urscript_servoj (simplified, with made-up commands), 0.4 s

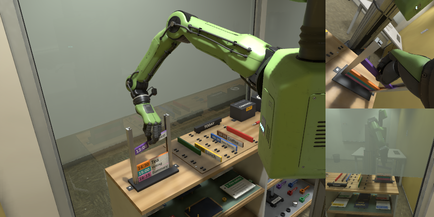R joints -61 136 78 69 13, 435 -370 166, 15 14 -98, -62 78 2, 3, tips 14 37 123, 24 56 125, 6 56 125, -10 39 58. Torso joints 697. Base. Camera 291 529 698, 9 -91 -41, -100 -7 -7
servoj([-1.0723, 2.3675, 1.3562, 1.1990, 0.2307])
rq_move(246)
set_thumb([0.014, 0.037, 0.123])
set_index([0.024, 0.056, 0.125])
set_middle([0.006, 0.056, 0.125])
set_ring([-0.010, 0.039, 0.058])
set_torso([0.697])
set_base([0.000, 0.000, 0.0000])

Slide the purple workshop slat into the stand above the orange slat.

servoj([-1.0660, 2.3667, 1.3505, 1.2142, 0.2345])
rq_move(255)
set_thumb([0.017, 0.049, 0.119])
set_index([0.023, 0.050, 0.123])
set_middle([0.006, 0.050, 0.122])
set_torso([0.649])
set_base([0.000, 0.000, -0.0002])
